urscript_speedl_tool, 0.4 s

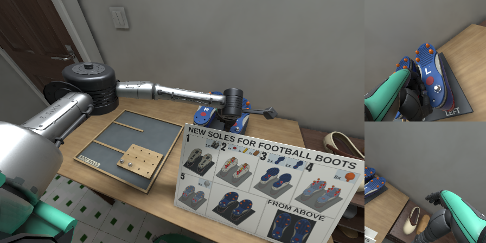R 463 5 208, 0 100 0, 34 0 94, 96, tips 15 -12 123, 21 106 124, 4 106 125, -13 107 122, -28 104 102. L 163 424 385, 0 100 0, -28 0 -96, 4, tips 18 -33 106, 18 -59 108, 6 -43 71, -10 -41 63, -22 -39 57. Base. Head 20 39. Camera 556, -3 70 71, 100 4 0

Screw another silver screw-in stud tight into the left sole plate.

speedl(in_tool([0.000, 0.000, 0.000, 0.00, 0.00, 0.00]), a=5) # right
rq_move(0) # right
set_thumb([0.000, 0.000, 0.000]) # right
set_index([0.000, 0.000, 0.000]) # right
set_middle([0.000, 0.000, 0.000]) # right
set_ring([0.000, 0.000, 0.000]) # right
set_little([0.000, 0.000, 0.000]) # right
speedl(in_tool([0.002, 0.001, 0.001, -0.01, 0.00, 1.77]), a=5) # left
rq_move(255) # left
set_thumb([-0.001, -0.003, -0.002]) # left
set_index([0.000, 0.005, -0.002]) # left
set_middle([0.000, 0.000, -0.011]) # left
set_ring([0.000, 0.000, -0.010]) # left
set_little([0.002, -0.001, -0.006]) # left
set_base([0.000, 0.000, 0.000])
set_head([0.00, 0.00])
